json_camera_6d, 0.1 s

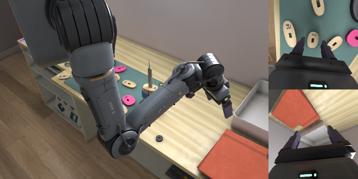R 316 57 908, 39 61 69, -37 -59 72, 94. L -173 -56 1440, -10 65 75, 62 -54 56, 57. Base. Camera 948, -7 -75 -65
{"right": {"position": [0.316, 0.057, 0.908], "rotation": [-0.845, 0.534, 0.002, -0.369, -0.588, 0.720], "gripper": 0.094}, "left": {"position": [-0.173, -0.056, 1.440], "rotation": [-0.775, -0.525, 0.351, 0.623, -0.544, 0.562], "gripper": 0.057}, "base": [0.000, 0.000, 0.000]}

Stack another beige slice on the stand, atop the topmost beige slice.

{"right": {"position": [0.316, 0.058, 0.908], "rotation": [-0.845, 0.534, 0.002, -0.369, -0.588, 0.720], "gripper": 0.094}, "left": {"position": [-0.177, -0.047, 1.450], "rotation": [-0.774, -0.536, 0.337, 0.623, -0.547, 0.560], "gripper": 0.057}, "base": [0.000, 0.000, 0.000]}
